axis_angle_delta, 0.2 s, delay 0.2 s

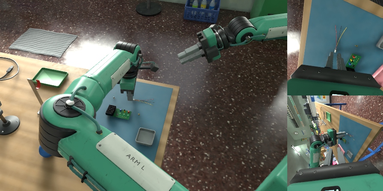R 568 -120 190, 45 79 -42, -21 -37 -91, 16. L 663 44 27, -1 -1 -100, -70 72 0, 13. Camera 167 387 722, 51 -42 -76, -64 -77 0

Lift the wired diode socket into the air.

right position: 0.0 0.0 0.0
left position: 0.0 0.1 -0.9; rotation: 0.19 0.16 -0.97 0.2
